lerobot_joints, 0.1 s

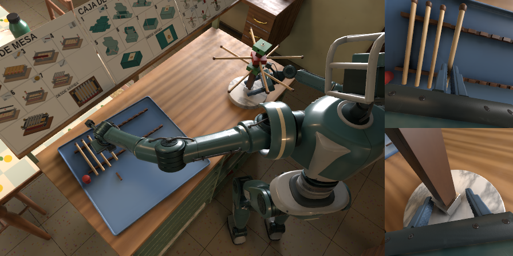R joints 51 13 -68 70 98 -45 -59, 498 119 860, 3 85 -52, 100 -4 0, 67. L joints 77 105 -108 60 -64 50 -20, 205 787 881, 25 15 -96, 54 -84 1, 9. Torso joints 413. Base. Camera -382 544 1916, 53 -10 -84, -11 -99 4
{"right_j1.pos": 50.8, "right_j2.pos": 12.7, "right_j3.pos": -68.1, "right_j4.pos": 69.7, "right_j5.pos": 97.7, "right_j6.pos": -44.7, "right_j7.pos": -59.0, "right_grip.pos": 60, "left_j1.pos": 77.3, "left_j2.pos": 104.7, "left_j3.pos": -108.0, "left_j4.pos": 60.0, "left_j5.pos": -64.0, "left_j6.pos": 49.9, "left_j7.pos": -20.2, "left_grip.pos": 8, "t1.pos": 412.5, "forward.pos": 0.0, "left.pos": 0.0, "turn_left.pos": 0.0}

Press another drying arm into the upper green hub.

{"right_j1.pos": 50.3, "right_j2.pos": 11.8, "right_j3.pos": -69.9, "right_j4.pos": 67.1, "right_j5.pos": 95.9, "right_j6.pos": -44.9, "right_j7.pos": -59.4, "right_grip.pos": 60, "left_j1.pos": 78.8, "left_j2.pos": 110.2, "left_j3.pos": -99.5, "left_j4.pos": 70.5, "left_j5.pos": -73.0, "left_j6.pos": 55.8, "left_j7.pos": -17.6, "left_grip.pos": 0, "t1.pos": 412.5, "forward.pos": 0.0, "left.pos": 0.1, "turn_left.pos": 0.0}
